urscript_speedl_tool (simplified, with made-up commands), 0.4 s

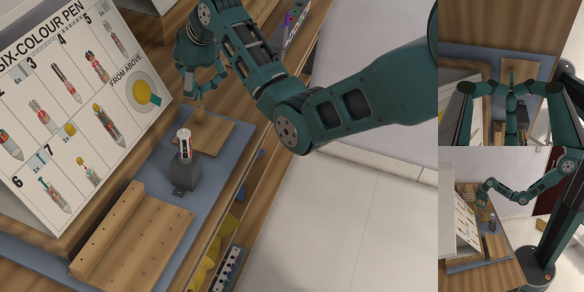R -45 646 777, 0 100 0, 68 0 -73, 8, tips 0 -13 136, 11 6 136, -10 6 136. Base. Camera 760, 0 73 69, 100 0 0

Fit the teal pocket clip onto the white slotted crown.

speedl(in_tool([-0.006, 0.006, -0.004, 0.00, 0.00, -0.04]), a=5)
rq_move(255)
set_thumb([0.000, 0.000, 0.000])
set_index([0.000, 0.000, 0.000])
set_middle([0.000, 0.000, 0.000])
set_base([0.000, 0.000, 0.000])
